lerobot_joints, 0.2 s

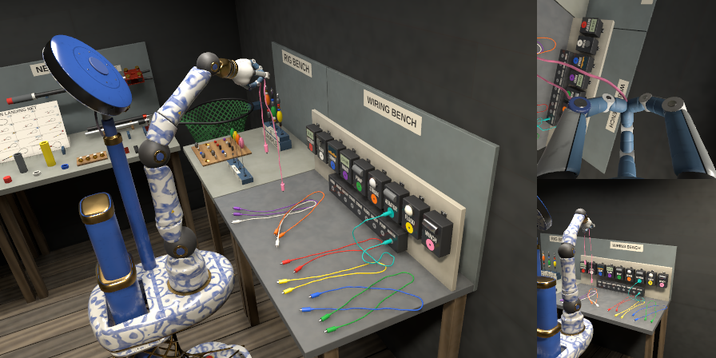R joints 12 -8 26 62 11 60 17, 490 178 1450, 84 35 -42, 50 -20 84, 0, tips 0 -8 133, 7 5 134, -7 5 134. Torso joints 439. Base. Camera -45 -1334 1930, 28 83 -49, 92 -37 -10
{"j1.pos": 11.6, "j2.pos": -8.2, "j3.pos": 25.9, "j4.pos": 61.7, "j5.pos": 10.6, "j6.pos": 60.4, "j7.pos": 16.8, "grip.pos": 0, "thumb_x.pos": 0.0, "thumb_y.pos": -7.7, "thumb_z.pos": 133.5, "index_x.pos": 7.0, "index_y.pos": 4.6, "index_z.pos": 133.9, "middle_x.pos": -6.8, "middle_y.pos": 4.7, "middle_z.pos": 133.6, "t1.pos": 439.2, "forward.pos": 0.0, "left.pos": 0.0, "turn_left.pos": 0.0}

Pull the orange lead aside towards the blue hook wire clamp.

{"j1.pos": 11.6, "j2.pos": -8.1, "j3.pos": 25.9, "j4.pos": 61.7, "j5.pos": 10.6, "j6.pos": 60.4, "j7.pos": 16.8, "grip.pos": 0, "thumb_x.pos": 0.0, "thumb_y.pos": 3.2, "thumb_z.pos": 125.5, "index_x.pos": -7.6, "index_y.pos": -4.4, "index_z.pos": 121.9, "middle_x.pos": 5.7, "middle_y.pos": -3.7, "middle_z.pos": 121.9, "t1.pos": 439.2, "forward.pos": 0.0, "left.pos": 0.0, "turn_left.pos": 0.0}
